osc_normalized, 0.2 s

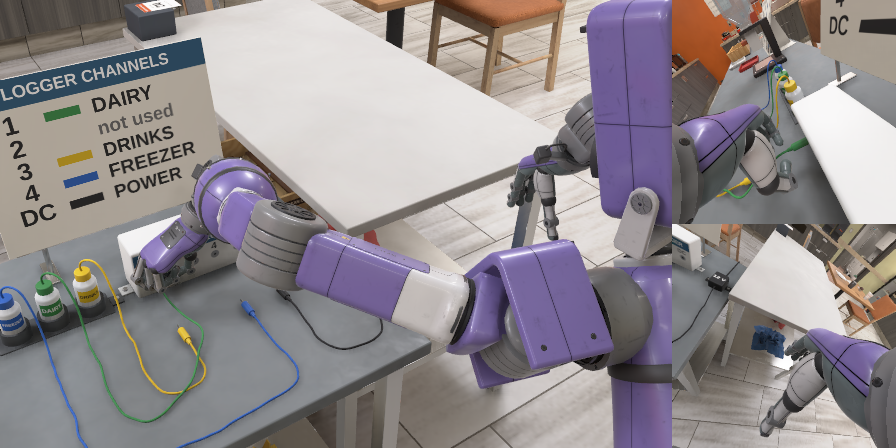R 376 18 190, -12 0 -99, 99 0 -12, 96, tips 15 -12 123, 21 106 124, 4 106 125, -13 107 122. L 542 598 48, 13 4 -99, 31 -95 0, 14, tips 17 -26 106, 18 -67 108, 6 -44 74, -10 -40 66. Base. Camera -419 594 844, 77 -24 -59, -29 -96 1

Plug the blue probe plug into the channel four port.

[0.000, 0.000, 0.000, 0.000, 0.000, 0.000, -1.00, 0.000, 0.000, 0.000, 0.000, 0.000, 0.000, 0.000, 0.000, 0.000, 0.000, 0.000, 0.000, -0.098, -0.212, 0.003, 0.003, -0.003, -0.012, 0.70, 0.000, 0.000, 0.000, 0.000, 0.000, 0.000, 0.000, 0.000, 0.000, 0.000, 0.000, 0.000, 0.000, 0.000, 0.000]
